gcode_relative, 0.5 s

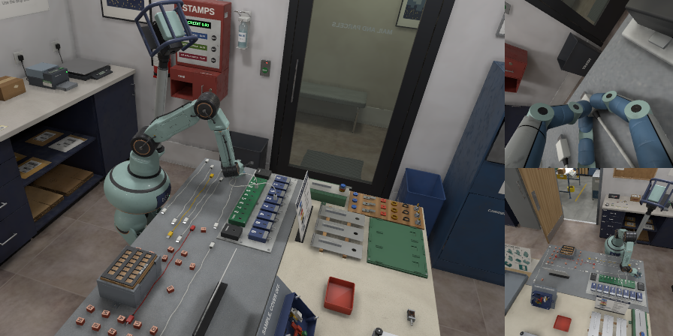R 365 291 895, -10 86 -51, 5 -50 -86, 5, tips 0 -5 142, 13 3 145, -12 2 145. Base. Camera 885 -1425 2023, -21 82 -53, 95 30 8

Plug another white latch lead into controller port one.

G91 G1 X-0.2 Y0.2 Z31.5 A0.0 B0.0 C0.0 S12.5
M100 (thumb) 0.0 -1.2 0.4
